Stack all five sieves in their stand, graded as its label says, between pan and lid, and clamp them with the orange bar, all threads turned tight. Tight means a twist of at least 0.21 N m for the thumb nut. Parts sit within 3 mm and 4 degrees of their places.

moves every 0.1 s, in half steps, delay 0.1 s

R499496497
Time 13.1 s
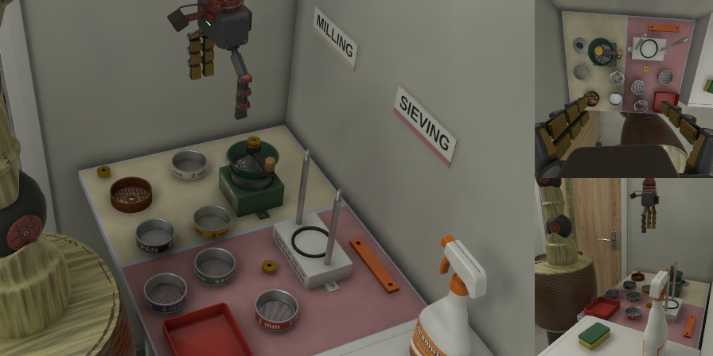C539 R494680527500600500553500415132e433567452

R499500497
R499512497e505516504
R500528496e503532503
R500542496e505544504
R499548497e506546507
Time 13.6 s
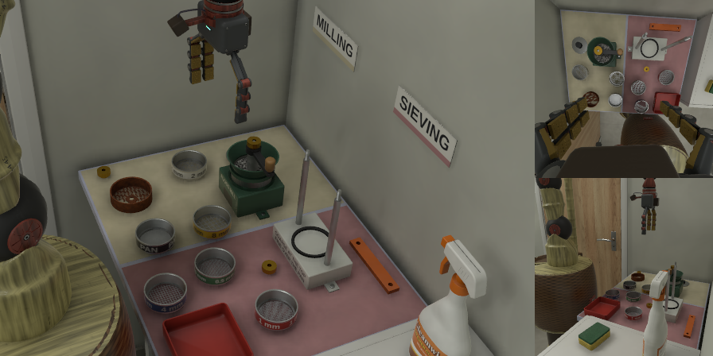C539 R494683527500600500553500415132e434570453

R499548497e506546507
R499546497e504546506
R500540496e503544503
R498538495e503544503
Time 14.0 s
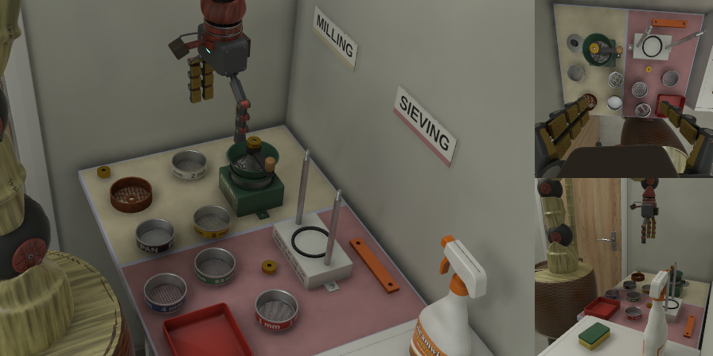C539 R494694527500600500553500415132e434580453

R499538497e503544503
R499540497e505544504
R499540497e505544504
R499538497e503544503
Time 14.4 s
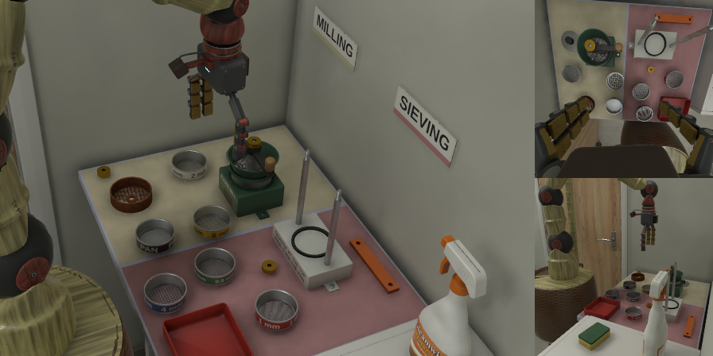C539 R494703527500600500553500415132e434589453

R499534497e501544503
R499524497e500540500
R500510496e502524501
hold
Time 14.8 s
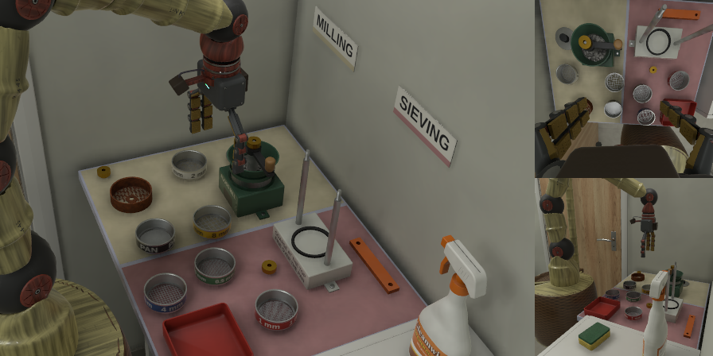C539 R494710527500600500553500415132e434598452

R501496498
hold
hold
R492514494
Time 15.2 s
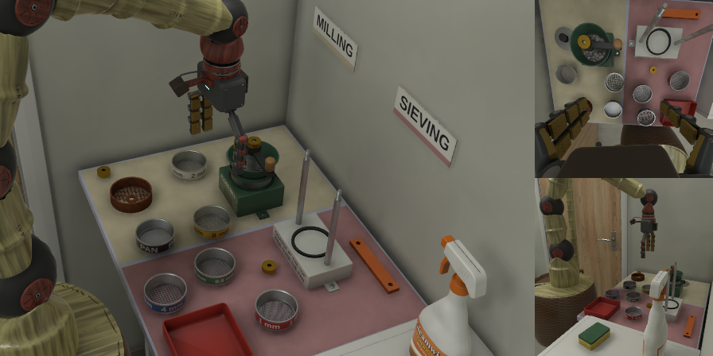C539 R494711527500600500553500415132e433598452

R482530490500498500468
R475542487500494500500
R474542489500486500500
R476538490500476500500
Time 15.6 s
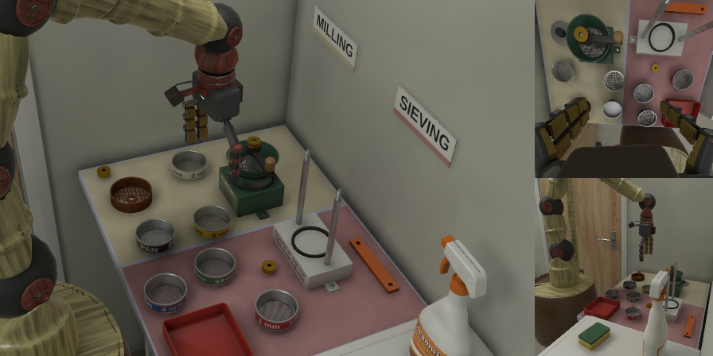C539 R492716526500600500555500416132e433599452

R482532492502468501500
R484528491502464501500
R484524491500464500500
R484524491500464500500
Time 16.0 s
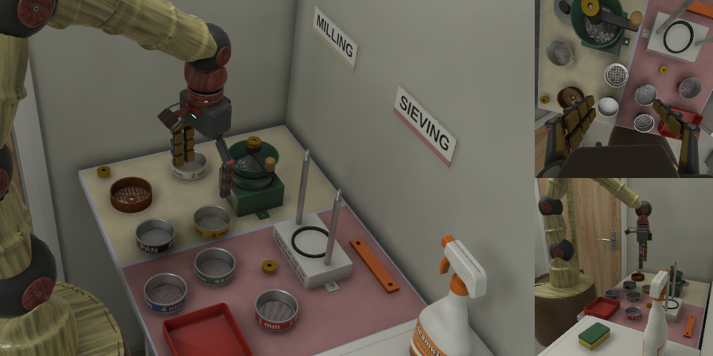C539 R487724525500600500571500430108e433600453

R484524491500464500500
R485524494502464501500
R485524494502464501500
R486524492500464500500
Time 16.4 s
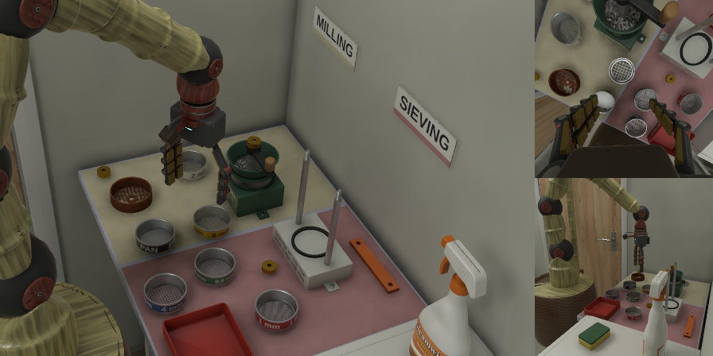C539 R484730523500600500587500451100e433600454

R484524491500464500500
R483526493500464500500
R482528490500464500500
R481534489500470500500
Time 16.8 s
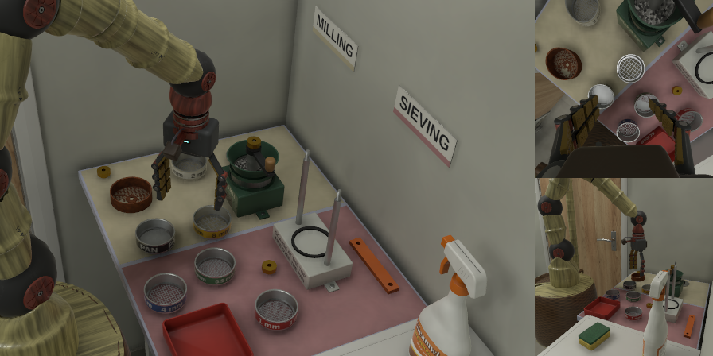C539 R481736522500600500597500476100e434601455

R476542490502478501500
R474546489502486501500
R474542489
R482530490
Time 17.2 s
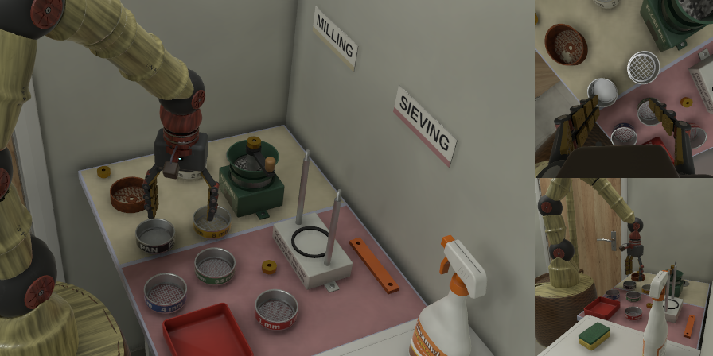C539 R477745521500600500600500493100e435602458

R488516493
hold
hold
hold
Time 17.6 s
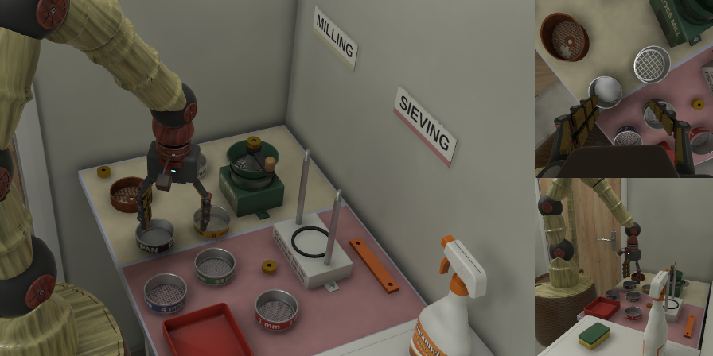C539 R474750519500600500600500494100e435603459

R501498498
hold
R500496496
hold
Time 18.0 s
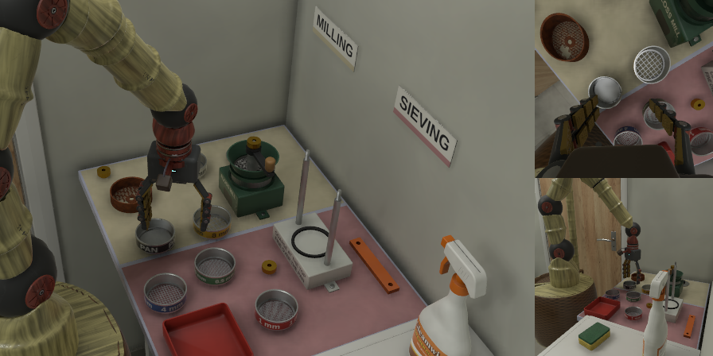C539 R474750519500600500600500493100e436603459

hold
hold
R487492501500506500500
R472484503500512500500
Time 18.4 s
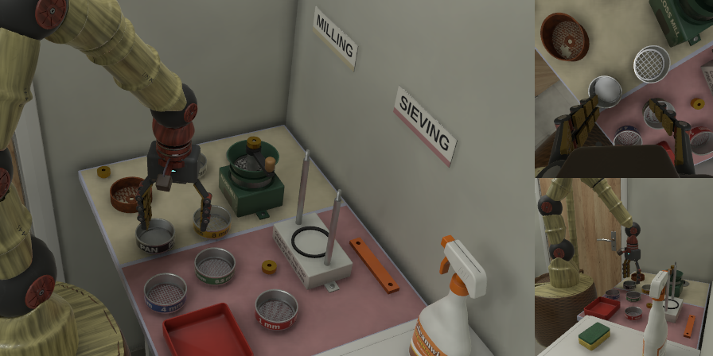C539 R474749519500600500600500493100e435603459

R458478506501518498500
R454478506500522500500
R461496509500520500500
R475514513500514500500
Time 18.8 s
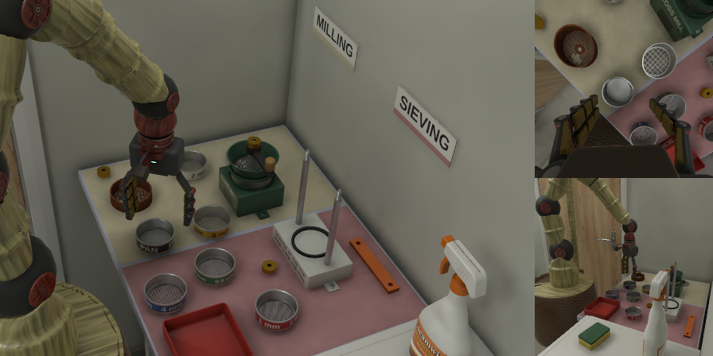C539 R465746521500600500598500479100e431602456

R488520512
R497516507501502503500
R500508500
hold
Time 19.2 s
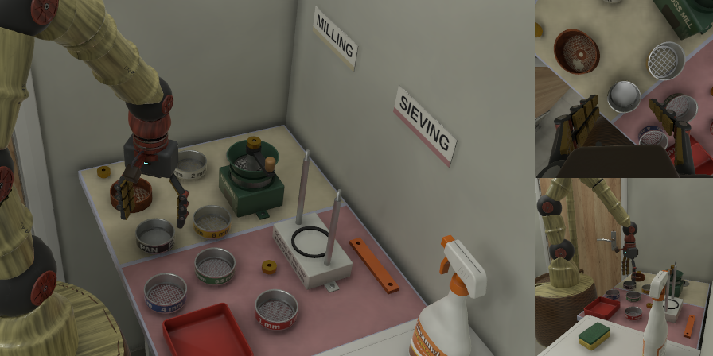C539 R463750524500600500597500475100e432603459

hold
hold
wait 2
R499496497
hold
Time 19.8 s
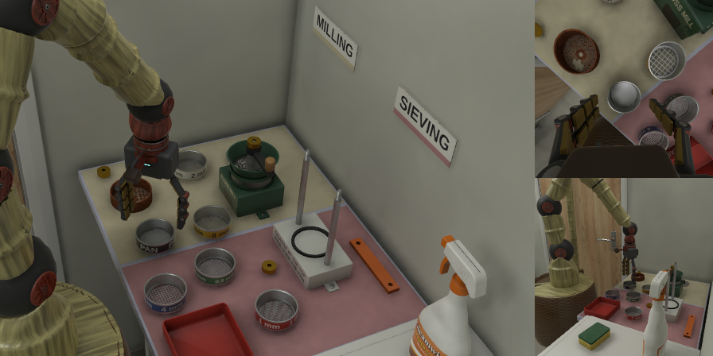C539 R463750523500600500597500475100e433603460

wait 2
R498514499
R500534500
R500544500
R501542498500500500475
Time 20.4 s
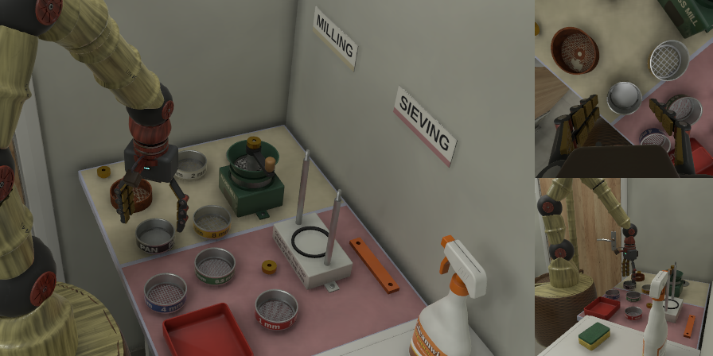C539 R463754524500600500597500475100e434604462

R499530497
R499518497
R499506497
hold
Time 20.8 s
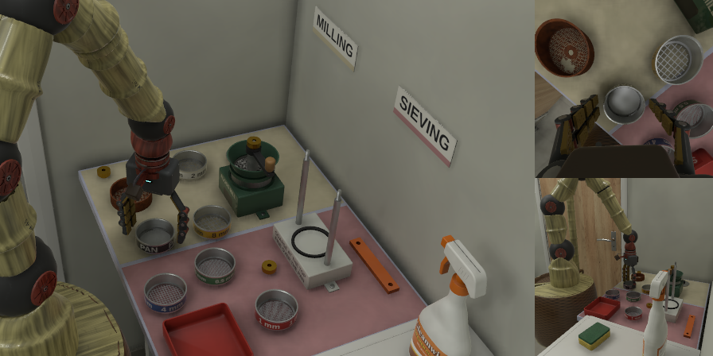C539 R463761524500600500597500475097e437607468

hold
hold
hold
hold
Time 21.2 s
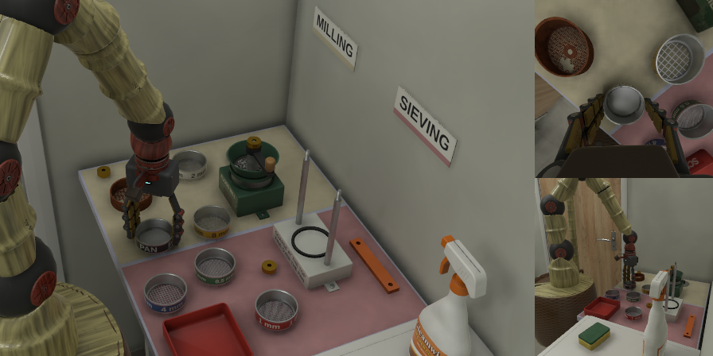C539 R463762524500600500597500475079e437607468

R499480497
R501460498
R513438495
R528428490
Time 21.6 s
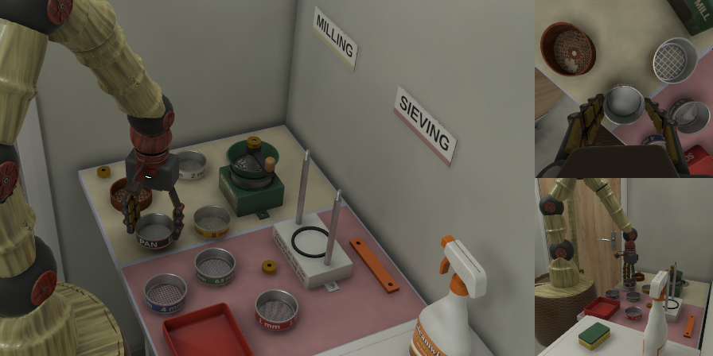C539 R464757524500600500597500475079e435606465

R554426486
R573430482
R588438479
R592442479
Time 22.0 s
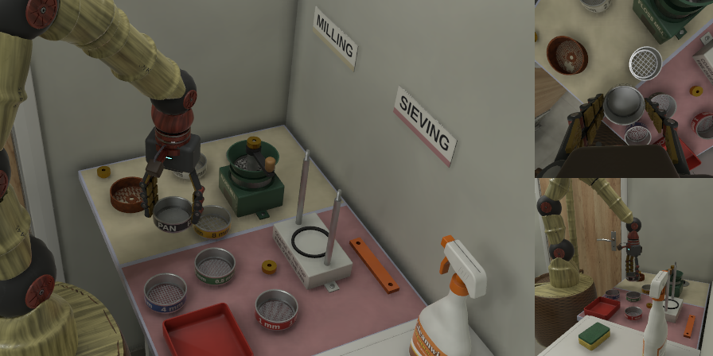C539 R476742521499600501597501475079e434602456

R595446478
R595446478
R595448478
R596446479
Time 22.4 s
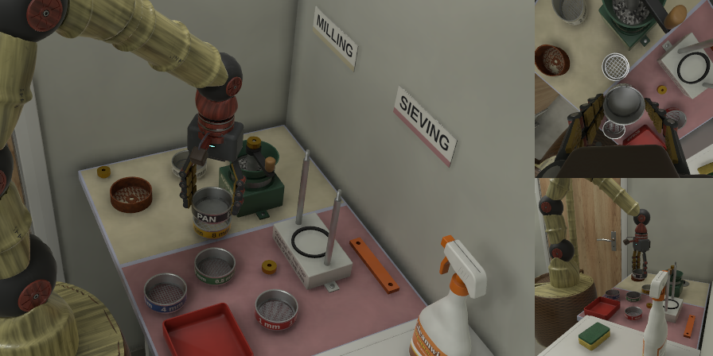C539 R495731517499600501597501475079e436601454

R596446480
R597446483
R595446487
R597444492
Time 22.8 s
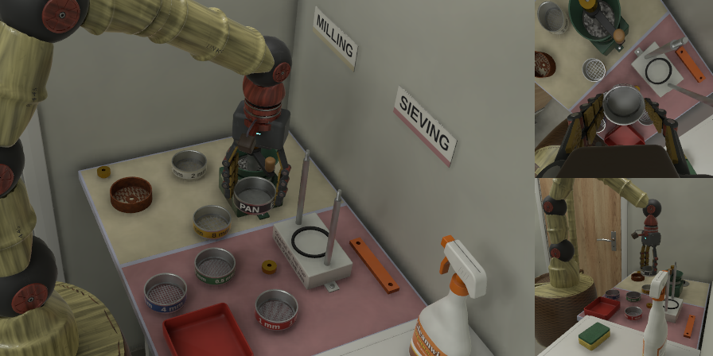C539 R515720514499600500597501475079e442601455

R595446502
R592454514
R581490524
R567532527
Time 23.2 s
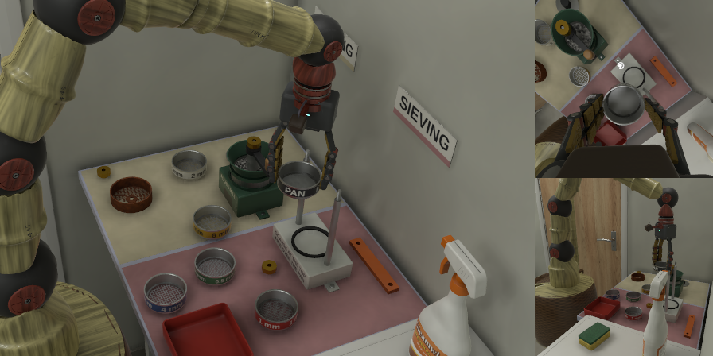C539 R535711516499600500597501475079e452603459

R542574518
R522596510
R506604501
R501600498
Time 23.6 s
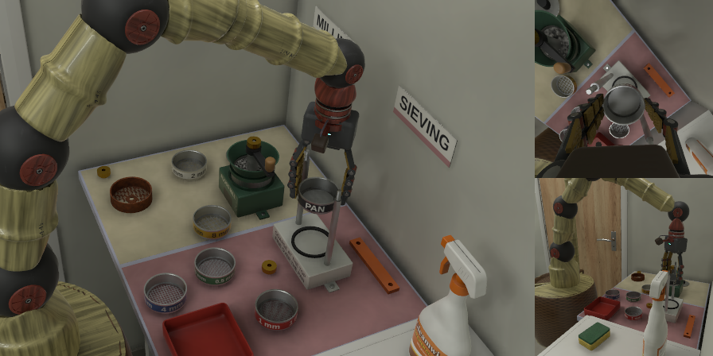C539 R543727520499600499597501475079e464609467

R497588497
R496572498
R496548498
R497530497
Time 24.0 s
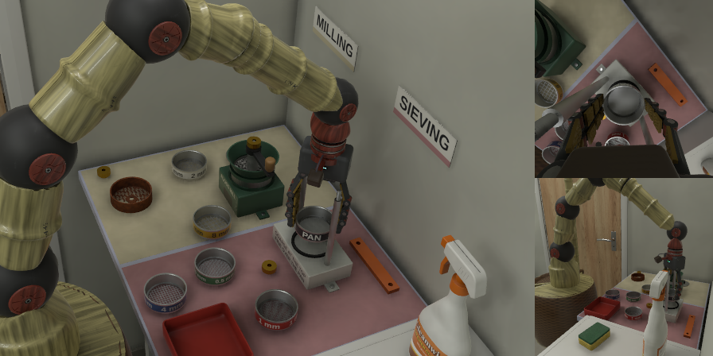C539 R544745520500600500597500475079e471615471

R497514497
hold
hold
hold
R499502497
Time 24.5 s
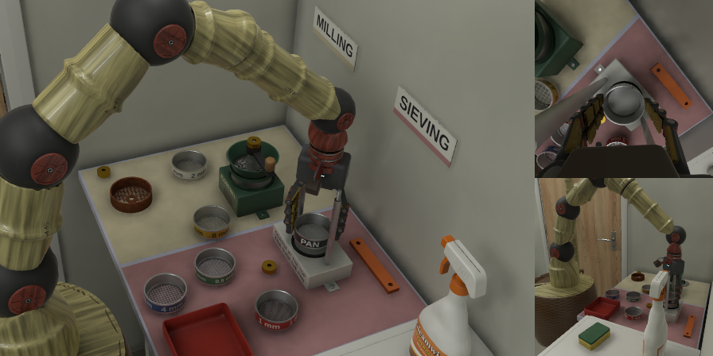C539 R543748520500600500597500475079e472617472

R499508497
R500512496
R499510497500500500517
R499506497
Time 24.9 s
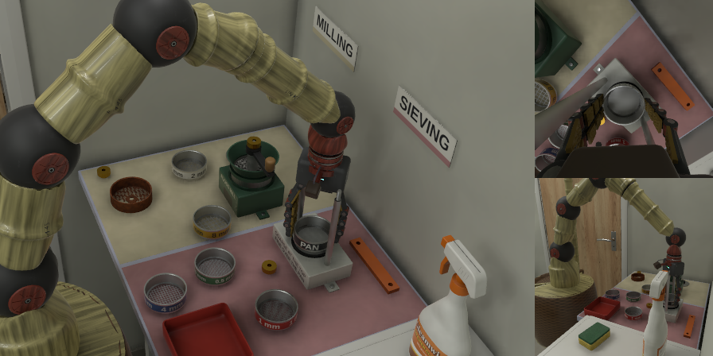C539 R543750520500600500597500475079e473617472

R499502497
R499500497
hold
hold
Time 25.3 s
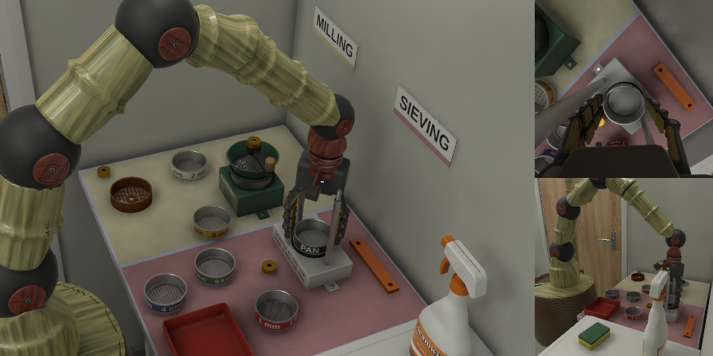C539 R543751520500600500597500475087e474618473

hold
hold
hold
R499478497
R499456497
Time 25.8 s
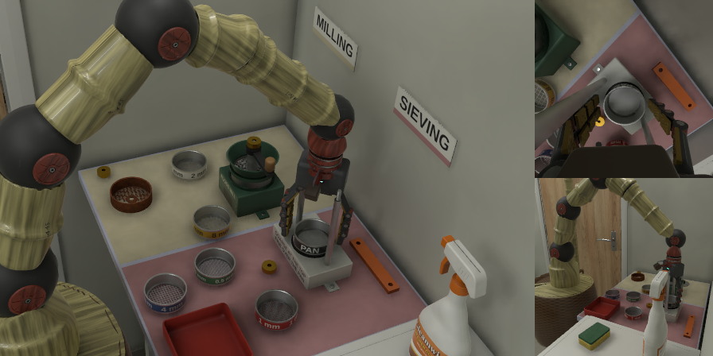C539 R543751520500600500597500475096e474618473

R499430497
R499416497
R499400497
R496390498
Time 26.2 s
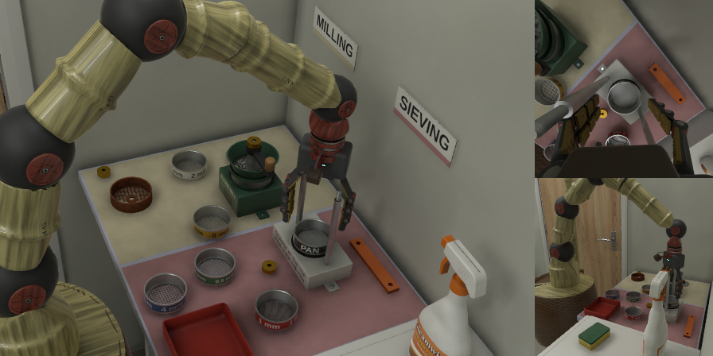C539 R543739520500600500597500475096e469613469

R489384495
R478390495500500500504
R451428492
R425474487
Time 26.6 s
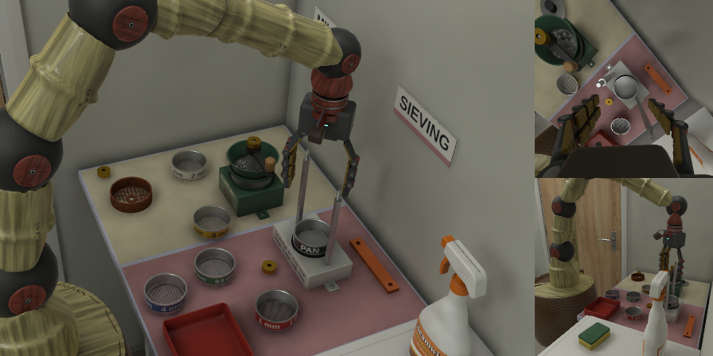C539 R541716519500600500597500475096e460607464

R412524482
R412552477
R415568470
R417568466
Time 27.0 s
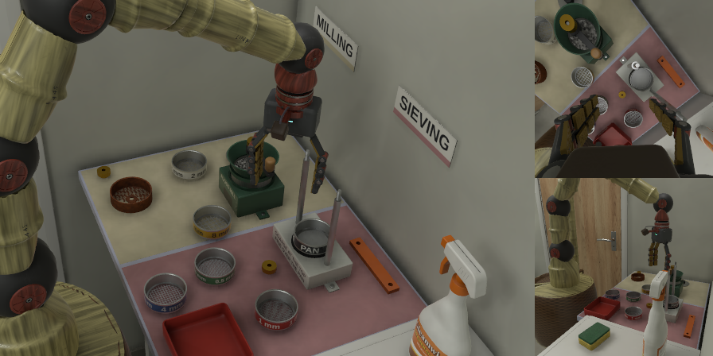C539 R524718516501600500597499475100e449603459

R415566461
R416564457
R420564459
R427562462
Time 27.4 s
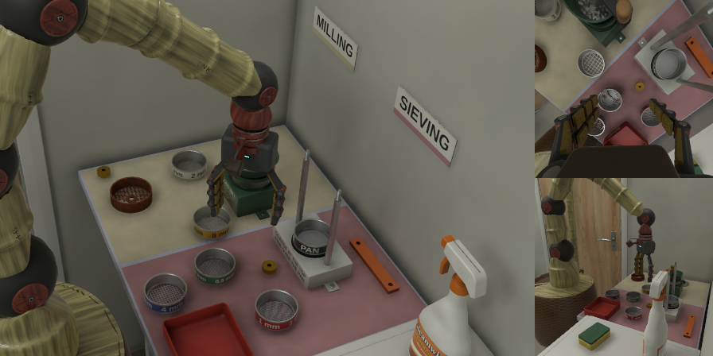C539 R507733509501600500597499475100e441602454

R448558475
R469552491
R488540502
R498526504
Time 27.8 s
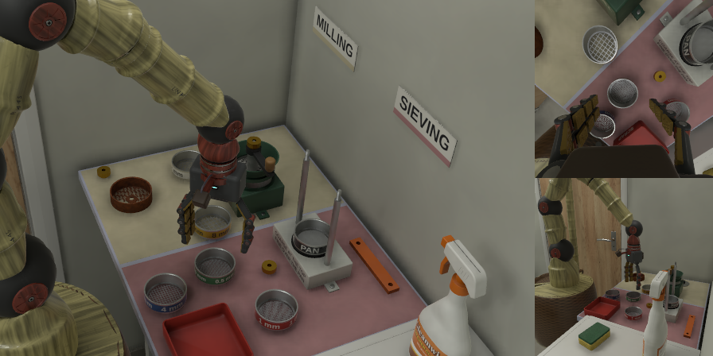C539 R495746504501600500597499475100e439603454

R501510503
hold
hold
hold
